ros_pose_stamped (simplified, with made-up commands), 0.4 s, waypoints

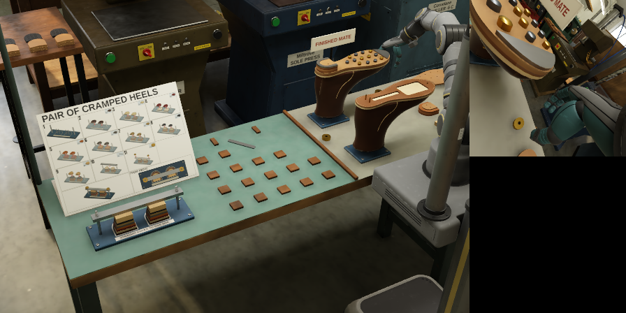R 592 -176 136, -1 0 -100, 86 51 0, 44, tips 13 11 104, 18 67 105, 4 67 105. Base. Camera -932 1154 1133, 74 -34 -59, -43 -90 -2
pose: {position: {x: 0.5919, y: -0.1757, z: 0.1360}, orientation: {x: -0.493, y: -0.870, z: 0.001, w: 0.003}}
gripper: {position: 0.0438}
thumb: {thumb_x: 0.0126, thumb_y: 0.0111, thumb_z: 0.1045}
index: {index_x: 0.0178, index_y: 0.0674, index_z: 0.1050}
middle: {middle_x: 0.0037, middle_y: 0.0675, middle_z: 0.1052}
base: {forward: 0.0000, left: 0.0000, turn_left: 0.000}

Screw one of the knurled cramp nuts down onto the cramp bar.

pose: {position: {x: 0.6072, y: -0.1647, z: 0.0323}, orientation: {x: -0.489, y: -0.872, z: 0.001, w: 0.001}}
gripper: {position: 0.0433}
thumb: {thumb_x: 0.0127, thumb_y: 0.0113, thumb_z: 0.1045}
index: {index_x: 0.0178, index_y: 0.0664, index_z: 0.1050}
middle: {middle_x: 0.0037, middle_y: 0.0665, middle_z: 0.1051}
base: {forward: 0.0000, left: -0.0002, turn_left: 0.000}
